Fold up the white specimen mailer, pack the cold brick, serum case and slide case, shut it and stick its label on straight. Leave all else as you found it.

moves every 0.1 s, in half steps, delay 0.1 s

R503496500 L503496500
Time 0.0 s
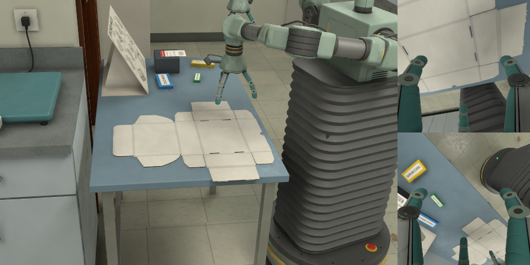C529 R543662760500600500539500408142t500418647i571541647m429541647e597575797 L532686657500600500461500592142t500582647i571459647m429459647e579619604

L503472500
L503436500
L503400500
L504382498
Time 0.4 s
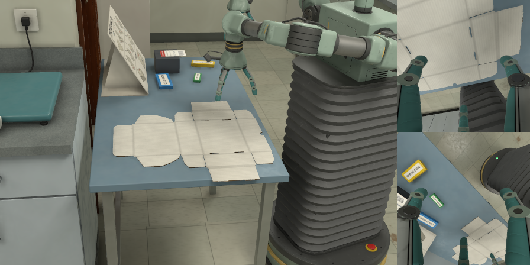C529 R543662760500600500539500408142t500418647i571541647m429541647e597575797 L532681657500600500461500592142t500582647i571459647m429459647e579617605

L504400498
R504498498 L504436498
hold
L503492500
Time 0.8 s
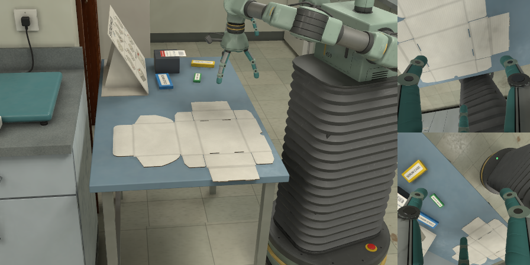C529 R543662760500600500539500408142t500418647i571541647m429541647e597575797 L532666657500600500461500592142t500582647i571459647m429459647e582607606

hold
hold
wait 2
L504496498
L507496498
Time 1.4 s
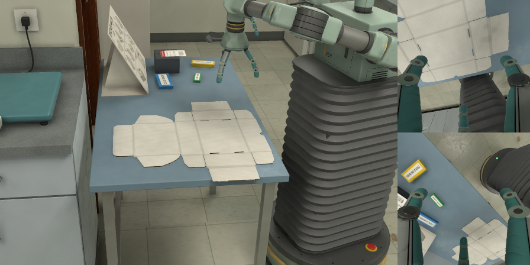C529 R543662760500600500539500408142t500418647i571541647m429541647e597575797 L532666657500600500461500592142t500582647i571459647m429459647e582606607

hold
hold
L504496498
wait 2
B500500496
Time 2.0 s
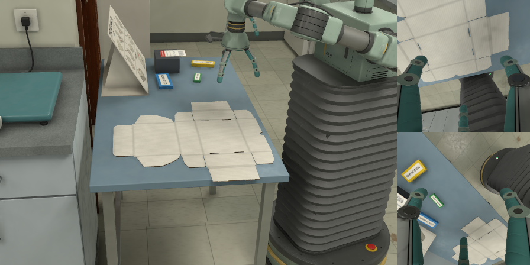C529 R543662760500600500539500408142t500418647i571541647m429541647e596575797 L533666657500600500461500592142t500582647i571459647m429459647e582606606

B501501483
B503501465
B504502448
L502498501 B505502439
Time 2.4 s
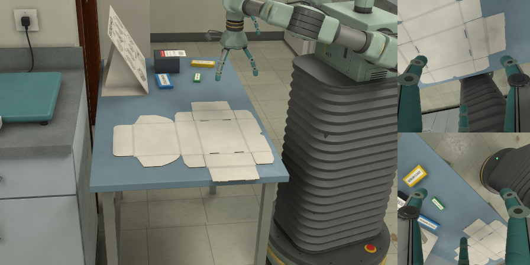C529 R546662764500600500535500406142t500418647i571541647m429541647e601575799 L531666662500600500465500594142t500582647i571459647m429459647e578606609

B505502437
B505501444
B503501457
B502501477
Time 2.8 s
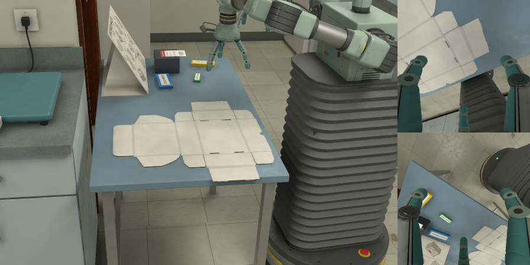C529 R560662781500600500517500401142t500418647i571541647m429541647e622575805 L526666684500600500483500598142t500582647i571459647m429459647e562606624

hold
hold
hold
hold
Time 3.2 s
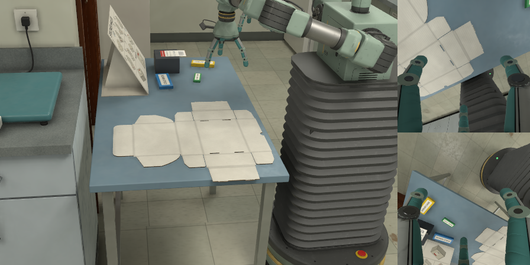C529 R562662783500600500515500401142t500418647i571541647m429541647e623575805 L526666686500600500485500599142t500582647i571459647m429459647e561606624

hold
R503498500 L503498500
R502504497e494510501 L502506497e498510503
R502518497e493522499 L502518497e499524502
